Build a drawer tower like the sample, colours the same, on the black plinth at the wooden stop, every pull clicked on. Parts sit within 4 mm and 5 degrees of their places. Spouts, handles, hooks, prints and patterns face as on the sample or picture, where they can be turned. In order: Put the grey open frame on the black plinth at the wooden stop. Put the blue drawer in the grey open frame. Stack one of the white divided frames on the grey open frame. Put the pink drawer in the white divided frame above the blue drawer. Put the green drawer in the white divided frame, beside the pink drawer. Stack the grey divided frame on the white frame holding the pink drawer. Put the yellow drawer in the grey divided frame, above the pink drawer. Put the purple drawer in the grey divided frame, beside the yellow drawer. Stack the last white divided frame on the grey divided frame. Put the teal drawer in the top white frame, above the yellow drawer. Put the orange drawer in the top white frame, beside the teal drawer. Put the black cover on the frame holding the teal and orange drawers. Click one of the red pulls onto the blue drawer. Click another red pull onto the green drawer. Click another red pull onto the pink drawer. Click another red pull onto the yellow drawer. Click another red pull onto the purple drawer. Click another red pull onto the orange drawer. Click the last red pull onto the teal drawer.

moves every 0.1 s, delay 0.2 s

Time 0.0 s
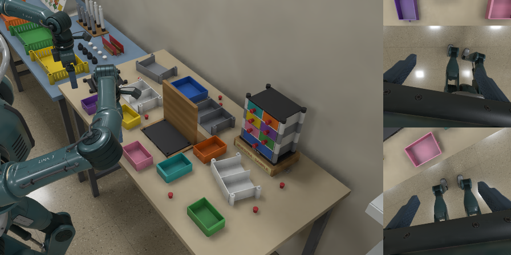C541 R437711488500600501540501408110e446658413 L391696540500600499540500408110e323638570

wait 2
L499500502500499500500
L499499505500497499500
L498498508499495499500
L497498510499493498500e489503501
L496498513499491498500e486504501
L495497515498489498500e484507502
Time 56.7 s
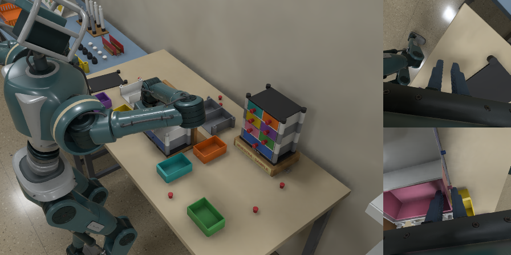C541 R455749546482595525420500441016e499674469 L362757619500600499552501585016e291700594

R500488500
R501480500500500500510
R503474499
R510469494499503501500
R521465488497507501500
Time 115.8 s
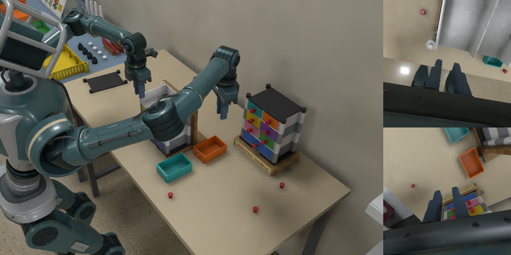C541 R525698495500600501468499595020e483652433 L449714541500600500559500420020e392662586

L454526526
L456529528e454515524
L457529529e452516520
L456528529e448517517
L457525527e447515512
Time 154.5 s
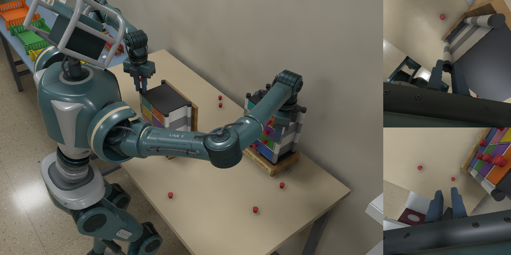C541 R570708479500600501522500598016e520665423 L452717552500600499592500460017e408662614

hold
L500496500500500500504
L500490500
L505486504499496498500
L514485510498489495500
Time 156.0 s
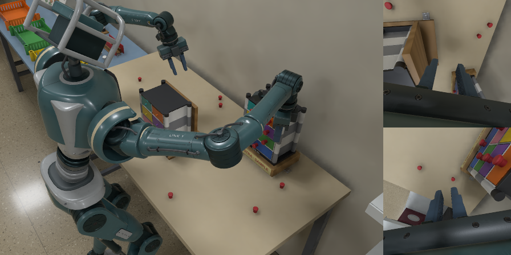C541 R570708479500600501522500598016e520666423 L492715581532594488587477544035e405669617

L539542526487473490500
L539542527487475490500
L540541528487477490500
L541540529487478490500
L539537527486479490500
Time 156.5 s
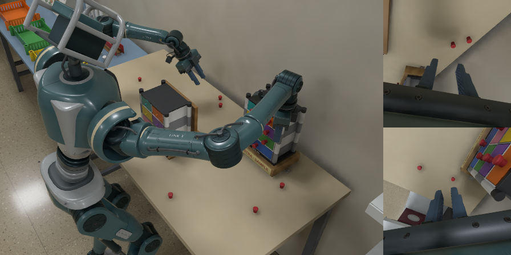C541 R570708479500600501522500598016e520665423 L514736596554583488549481585035e409683617

L536535524486481490500
L528529518488485492500
L518521509491490495500
L510512502495495497500
L504505500
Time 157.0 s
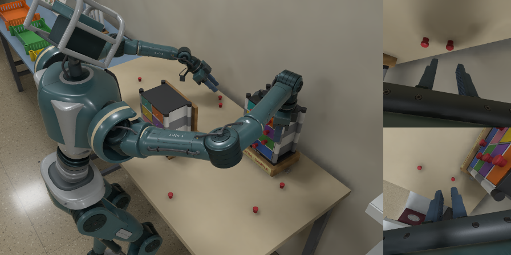C541 R570708479500600501522500598016e520665423 L532754610570571490516498599035e419700611

L501501499500499499500
hold
hold
hold
hold
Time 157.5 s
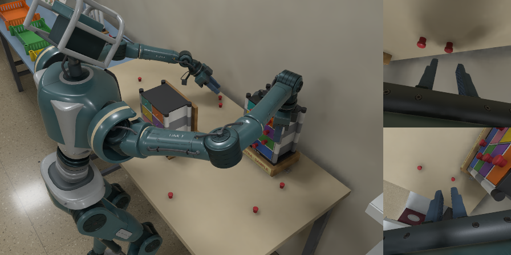C541 R570708479500600501522500598016e520665423 L534756610572569491512501599035e421703609

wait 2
L500499499
hold
L500500500
hold
L501502500
L503508499
L506514499
L507519500
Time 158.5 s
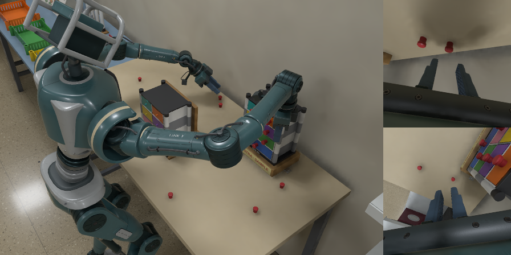C541 R570708479500600501522500598016e520665423 L534756609572569490512501599035e421703609

L507520499
L506515499
L504509499
L502504500
hold
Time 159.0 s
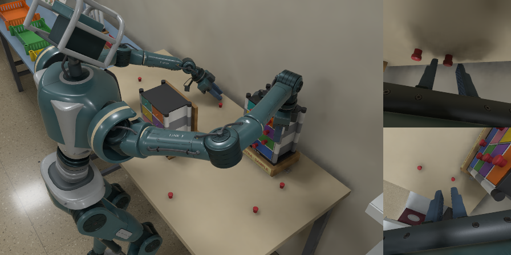C541 R570708479500600501522500598016e520665423 L538765609572569490512501599035e426708604

hold
L500500500500501500465
hold
hold
hold
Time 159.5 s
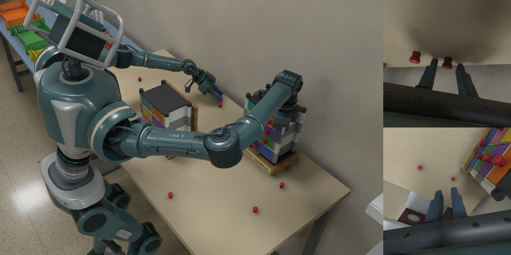C541 R570708479500600501522500598016e520665423 L538766609572569490513501599032e427709603

hold
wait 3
L500499500
L500495500
L500489500
L500481500
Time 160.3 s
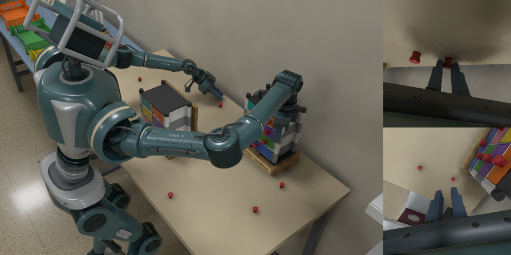C541 R570708479500600501522500598016e520665423 L538766609572569490513501599016e427709603

L500476500
L500479500
L500486500
L500493500
hold
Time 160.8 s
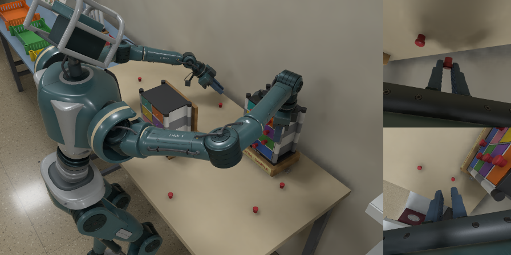C541 R570708479500600501522500598016e520665423 L538756609572569490513501599016e425704606

hold
hold
L495498499502501500500
L489495499505503500500
L479490498510507500500e480483517
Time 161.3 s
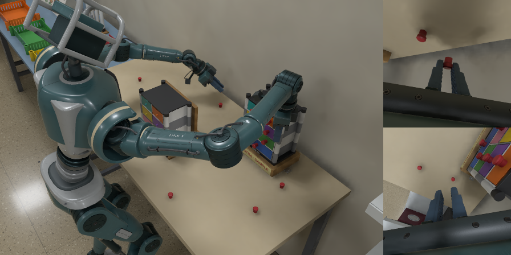C541 R570708479500600501522500598016e520665423 L538755609572569490513500599016e425703606

L469487496515511500500e471478521
L459483495520515501500e463476522
L454480495524517501500e459477520
L452478495526518502500
L453478495525518502500
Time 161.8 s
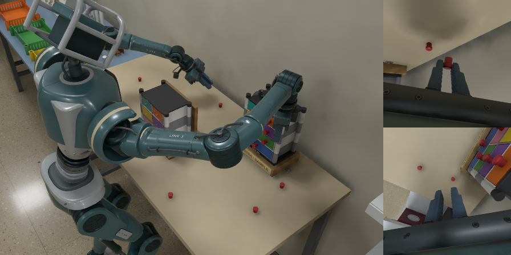C541 R570708479500600501522500598016e520666423 L522748607570571496532474591016e412694615

L459480496521515502500
L465484497517512502500
L475488498511508502500
L485493498506504501500
L494497499503502501500
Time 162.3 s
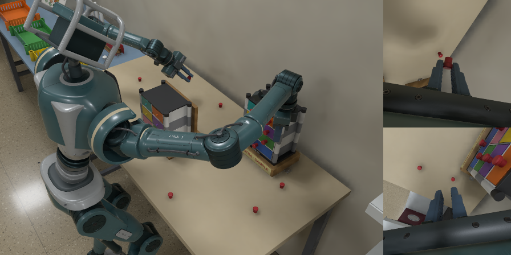C541 R570708479500600501522500598016e520666423 L499738604569573505554444563016e391684621

hold
L500500500500500500500
hold
hold
B499500500
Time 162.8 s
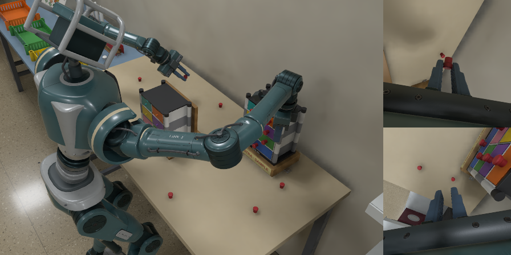C541 R570708479500600501522500598016e520666423 L496736604568573506556442559016e388683622

B491500500
B476501500
B461501500
B451501500
B448501500
B452502500
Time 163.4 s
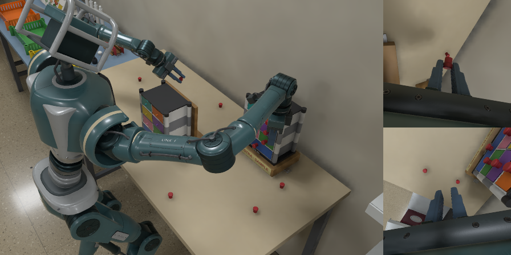C541 R563709474499600500522500598016e513666418 L489737599568573506556443559016e380683616

B461501500
B477501500
hold
hold
hold
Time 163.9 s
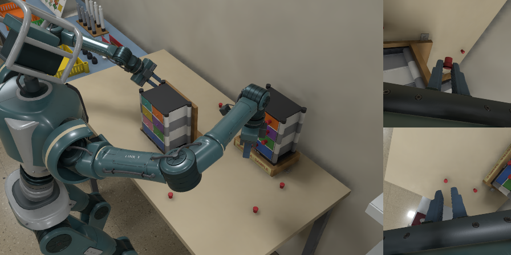C541 R543708459500600501522499598016e494666404 L469736584569573506556442559016e361683603

hold
hold
hold
L494499496501501500500
L486498489504503501500
